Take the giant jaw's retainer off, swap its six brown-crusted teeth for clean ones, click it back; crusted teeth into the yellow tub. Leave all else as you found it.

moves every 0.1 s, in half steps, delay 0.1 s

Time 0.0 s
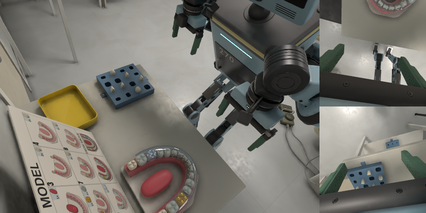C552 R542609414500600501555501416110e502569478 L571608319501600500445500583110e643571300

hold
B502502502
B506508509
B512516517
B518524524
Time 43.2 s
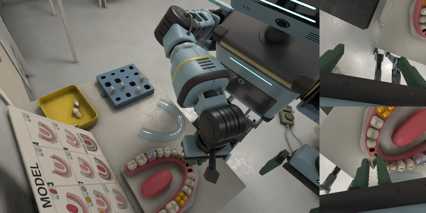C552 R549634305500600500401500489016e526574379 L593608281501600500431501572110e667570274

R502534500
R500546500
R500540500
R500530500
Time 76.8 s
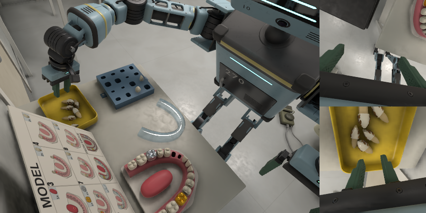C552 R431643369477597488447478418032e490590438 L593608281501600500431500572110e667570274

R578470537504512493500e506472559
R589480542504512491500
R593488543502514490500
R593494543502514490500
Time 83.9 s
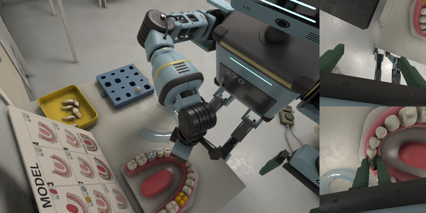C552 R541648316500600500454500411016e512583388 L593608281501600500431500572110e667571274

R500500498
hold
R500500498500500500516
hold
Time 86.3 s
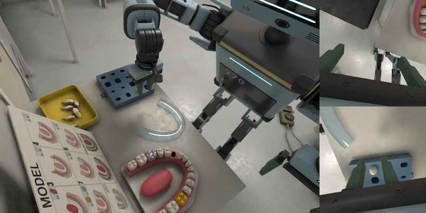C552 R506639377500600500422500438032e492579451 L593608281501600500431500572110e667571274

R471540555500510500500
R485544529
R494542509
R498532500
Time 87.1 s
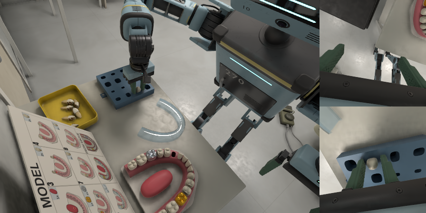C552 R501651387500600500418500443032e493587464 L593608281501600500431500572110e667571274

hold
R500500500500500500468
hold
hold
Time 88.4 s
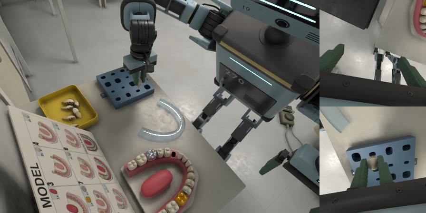C552 R503635383500600500421500439020e494581462 L593608281501600500431501572110e667571274

R540472419500476500500e498468413
R544484412500474500500e502470404
R546490410498472500500e506480405
R546494412498470500500e512484406
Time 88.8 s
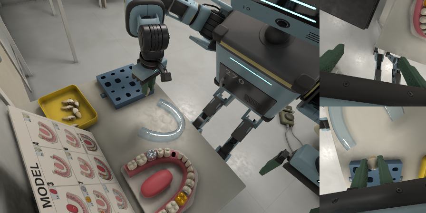C552 R512630366500600500433500426020e493574444 L593608281501600500431501572110e667570274

R546498412500470500500
R546500412500470500500
R546504412498470500500
R544504412498472500500
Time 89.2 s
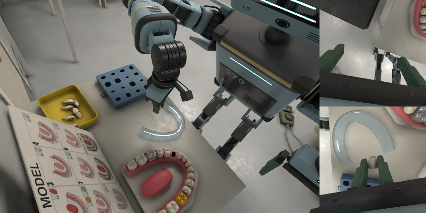C552 R522629346500600501452501412020e497572422 L593608281501600500431501572110e667570274

R544506412500472500500
R545510414500474500500e543504414
R545514416498476500500
R538514427498482500500
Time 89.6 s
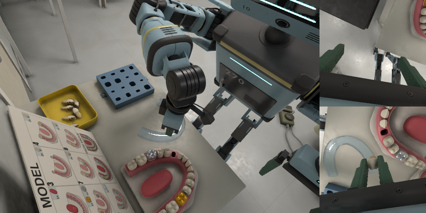C552 R532631327500600501471501404020e505574402 L593608281501600500431501572110e667571274

R528516445498486500500
R513512470
hold
R498500500500500502500
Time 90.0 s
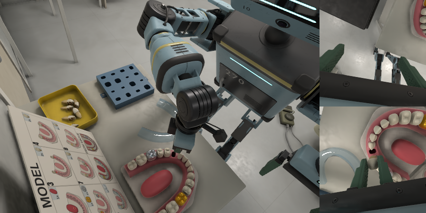C552 R537634317500600500479500402020e512577391 L593608281501600500431500572110e667571274

hold
hold
R502526500
R502548500
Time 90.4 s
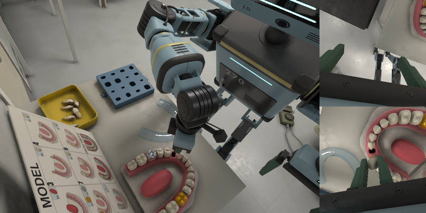C552 R537634317499600500480500402020e512577391 L593608281501600500431500572110e667571274

R502548500500500498500
R500536500
R500530502
R500526500
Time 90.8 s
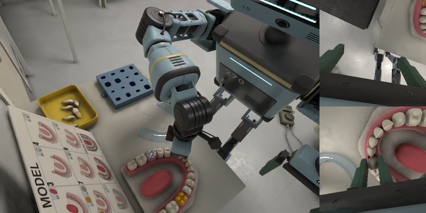C552 R537644317500600500480500402020e511582390 L593608281501600500431500572110e667571274

R500520500
R500516500
hold
hold
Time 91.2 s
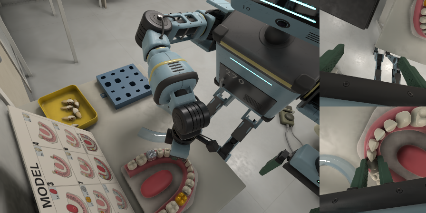C552 R537648317500600500480500402020e510584390 L593608281501600500431500572110e667571274

hold
R500502500500500500514
hold
hold
hold
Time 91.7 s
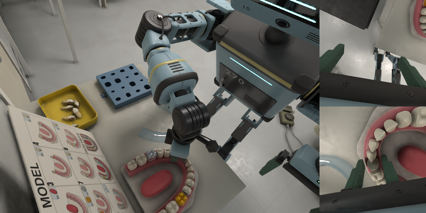C552 R537648317500600500480500402034e510584390 L593608281501600500431500572110e667571274

R500486500
R500462500
R501448502500512500500
R504450511500534500500e503460513
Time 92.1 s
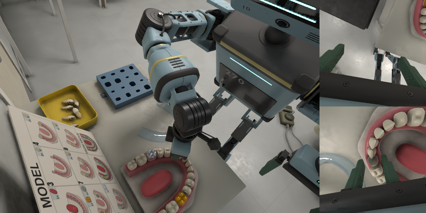C552 R537643317500600500478500402034e511583390 L593608281501600500431500572110e667571274

R507466524500550500500
R508480537500558500500
R511494542500562500500
R511502542500564500500
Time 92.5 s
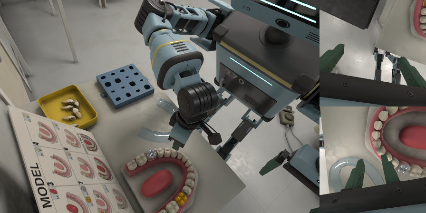C552 R539637324500600500443500418034e510575394 L593608281501600500431500572110e667571274

R511510540500562500500
R512514538500562500500e492482523
R510516537500564498500e495482521
R510518537500564498500
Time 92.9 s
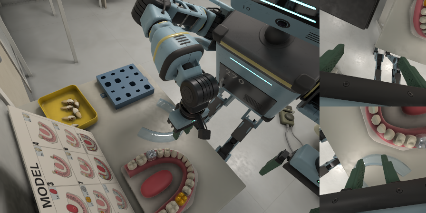C552 R541639332500600500411499454034e507572400 L593608281501600500431500572110e667571274

R510518535502564500500
R510520535502564500500
R510524535500562500500
R510526537500562500500e498484516
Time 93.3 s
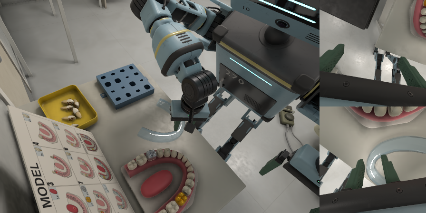C552 R543644340500600500400500501034e506569404 L593608281501600500431500572110e667571274

R508526535500558500500e499486514
R510528529500550498500e498494510
R506524520500534498500
R502510509500514500500
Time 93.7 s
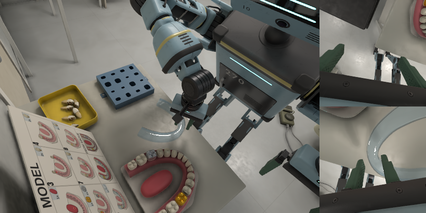C552 R545650347500600500408500540034e505566407 L593608281501600500431500572110e667571274

hold
R500500498500500500500
hold
R500506500500498500512
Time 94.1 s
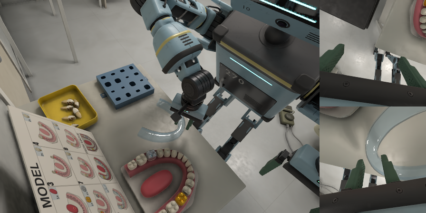C552 R545650348500600500410500543034e505566407 L593608281501600500431500572110e667571274

R501520502500494500500
R503530503500494500500
R502534500500496500500
R500530500
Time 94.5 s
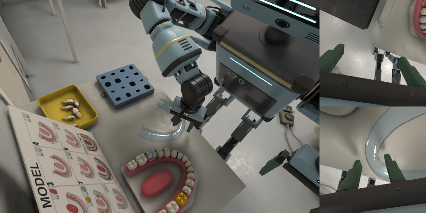C552 R545655348500600500409500541046e505568406 L593608281501600500431500572110e667571274

R500522500
R502514500
hold
hold
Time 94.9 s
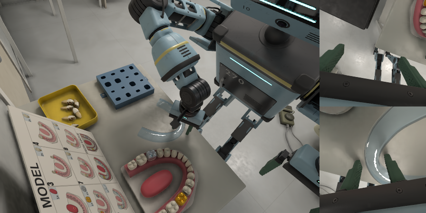C552 R545659348500600500408500540046e505571405 L593608281501600500431500572110e667571274

hold
R500498500500500500460
R500500500500500500460
R500500500500500500462
hold
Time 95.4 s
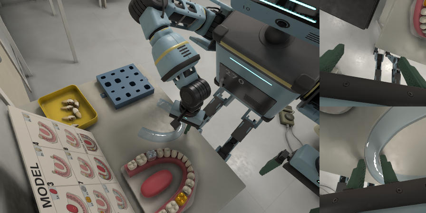C552 R545659348500600500408500540028e505571405 L593608281501600500431500572110e667571274

R500496500
R500488500
R498472500
R498454500
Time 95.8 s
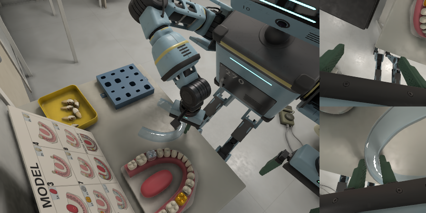C552 R545658348500600500408500540027e505571405 L593608281501600500431500572110e667571274

R499440494500490500500e507470514
R499430485502472500500
R500432467502456500500
R501440443502444500500
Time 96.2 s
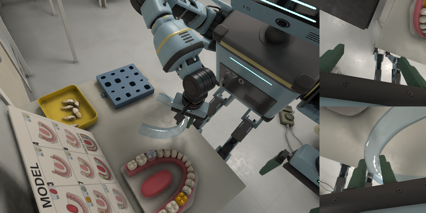C552 R545646347500600500405500531027e506565408 L593608281501600500431500572110e667570274

R501458426502440500500
R501474418502440500500
R501488416500440500500
R501498410500438500500
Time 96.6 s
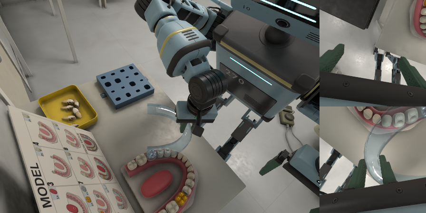C552 R546636332500600502401500487027e510568398 L593608281501600500431501572110e667570274

R501508416500444500500
R503518427500456502500
R501520451500472502500
R499510479500486502500
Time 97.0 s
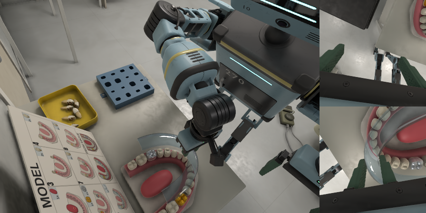C552 R546637314499600503414501449027e519575384 L593608281501600500431501572110e667570274

hold
R500500502498500500500
hold
hold
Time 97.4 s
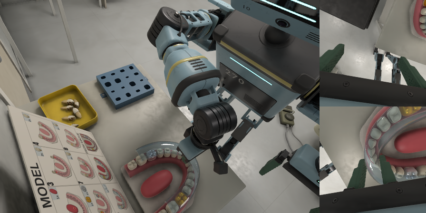C552 R546638311499600502418500443027e520577382 L593608281501600500431501572110e667570274

R500514500
R500526502
R500526502
R500520500
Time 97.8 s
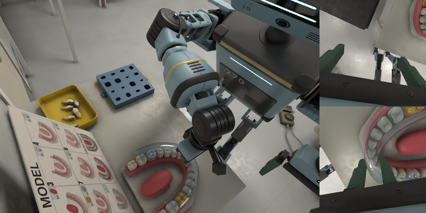C552 R546641311499600502418501443027e520578382 L593608281501600500431500572110e667570274

R500516500
R500514500
R500508500
hold
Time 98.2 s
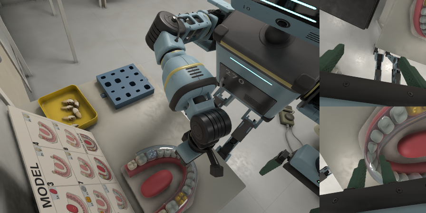C552 R547645311499600502418500443027e519580382 L593608281501600500431500572110e667570274

hold
R498502501502500500540
R498502501502500500540
R500502500502500500540
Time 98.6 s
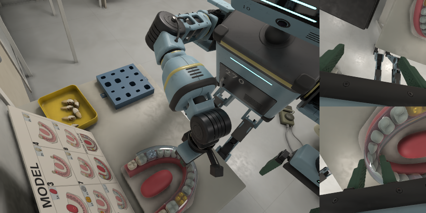C552 R546645311499600501418500443035e519580382 L593608281501600500431500572110e667570274

R502500500502500500540
R502500500500500500540
R500500500500500500540
R500500500500500500540
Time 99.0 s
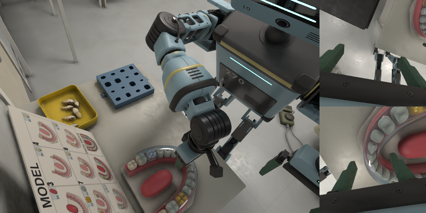C552 R546645311499600502418500443067e519580382 L593608281501600500431500572110e667570274

R500500500500500500530e504490501
Re502494500
hold
R500486500
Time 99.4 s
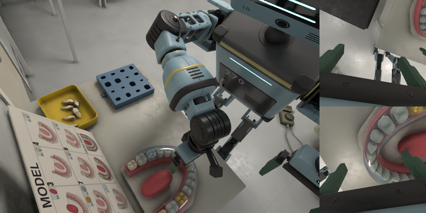C552 R546645311499600502418500443110e520580382 L593608281501600500431500572110e667571274

R500464500
R495458497500512500500
R486476490500534500500
R483492486500550500500
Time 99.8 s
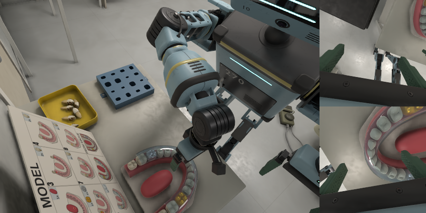C552 R546639311499600502416500446110e520577382 L593608281501600500431500572110e667571274

R481498485500558500500
R479498487498562500500
R480500487498562500500
R480500487500562500500e509494496
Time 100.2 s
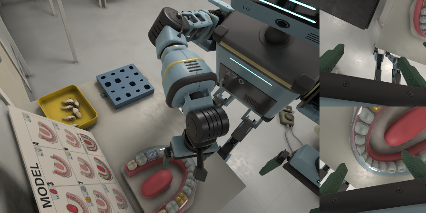C552 R542638308500600502401500486110e521577381 L593608281501600500431500572110e667571274

R482500488500562500500e512490495
R482500488500562502500e507498497
R480502487500562502500e508502494
R480502487500560502500e510500494
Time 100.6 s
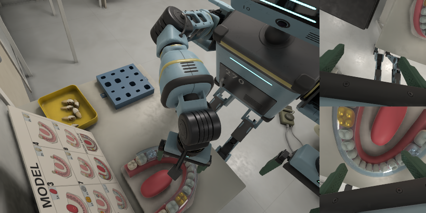C552 R538638305500600501406500533110e523576380 L593608281501600500431500572110e667571274

R479502487500562502500e510500494
R480504487498560500500e506504491
R480504487498552500500e507506489
R486510490500536500500
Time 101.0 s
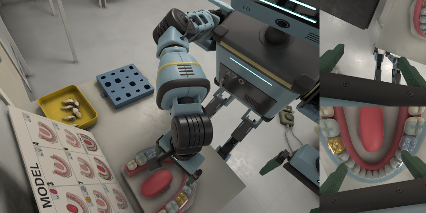C552 R533638302500600500431500572110e525576379 L593608281501600500431500572110e667571274

R493518494500516502500
R499522498500504502500
R500522500
R501524502
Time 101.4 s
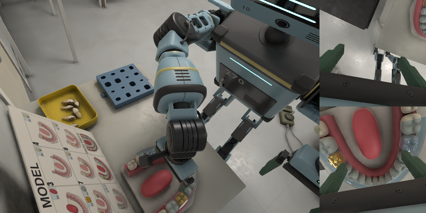C552 R531641301500600500444500583110e526578378 L593608281501600500431500572110e667571274

R501532502
R501534502
R500534500
hold
hold
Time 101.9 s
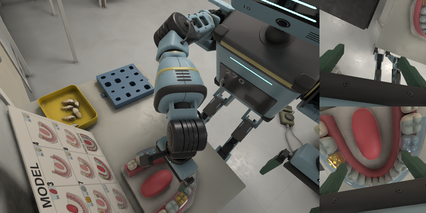C552 R531642301499600499444500583110e526579377 L593607282501600500431500572110e667571274

R500510500
R497488503502500499500
R487482520500508498500
R475484537500518500500
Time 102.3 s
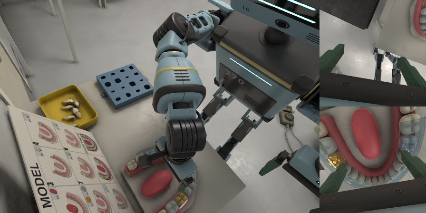C552 R531641301500600500445500583110e526578378 L593608281501600500431500572110e667571274

R466492547500524500500
R464498549500526500500
R465502545500524500500
R472506541500520500500
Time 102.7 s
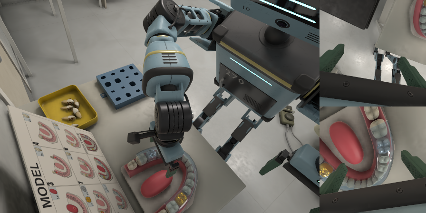C552 R523639312500600500461500592110e517573387 L593608281501600500431500572110e667571274

R484516525e485492521
R494526507
R500528500502500500500
R500520500
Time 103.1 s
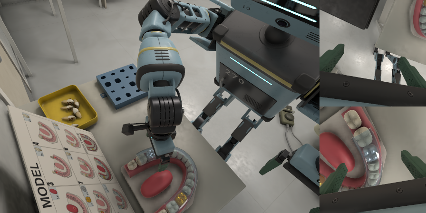C552 R520643316500600500467500595110e513572391 L593608281501600500431500572110e667570274

R500508500
hold
hold
hold
R500502500500500500460
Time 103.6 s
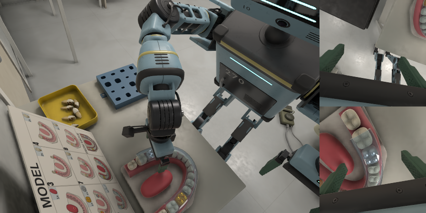C552 R520645316500600500468500595110e513573391 L593608281501600500431500572110e667570274

R500502500500500500460
R500500500500500500460
R500500500500500500460
R500500500500500500460
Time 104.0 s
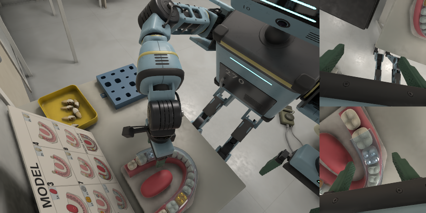C552 R520645316500600500468500595068e513573391 L593608281501600500431500572110e667570274

R500500500500500500460
R500500500500500500460
R500500500500500500490
R500498500500500500490
R500494500500500500490
hold
R500492500
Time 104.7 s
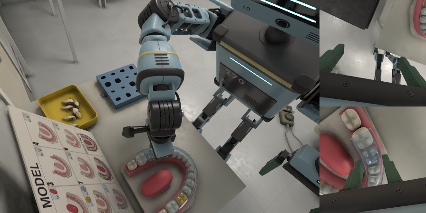C552 R520645316500600500468500595039e513573391 L593608281501600500431500572110e667570274

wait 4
R500492500500500500519
hold
hold
hold
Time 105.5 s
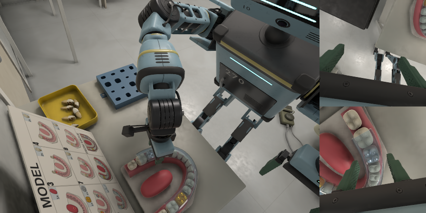C552 R520644316500600500468500595058e514573391 L593608281501600500431500572110e667570274

R500488502
R500458502
R500428500
R500414500
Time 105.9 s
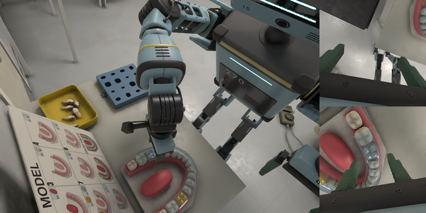C552 R520638316500600500468500595058e514571392 L593608281501600500431500572110e667570274

R500416500
R500428500
R500452500
R500478500
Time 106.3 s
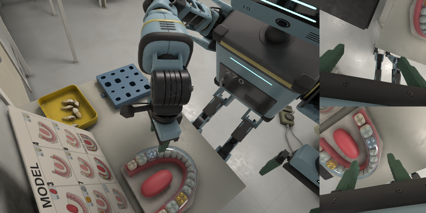C552 R520621316500600500467500595058e516564393 L593608281501600500431500572110e667570274

hold
hold
hold
hold
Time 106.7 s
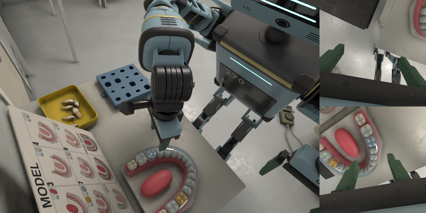C552 R520619316500600500467500595058e517563393 L593608281501600500431500572110e667570274

hold
hold
hold
hold
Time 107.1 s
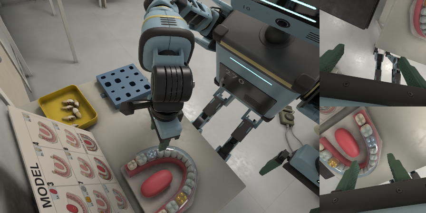C552 R520619316500600500467500595058e517563393 L593608281501600500431500572110e667570274

done
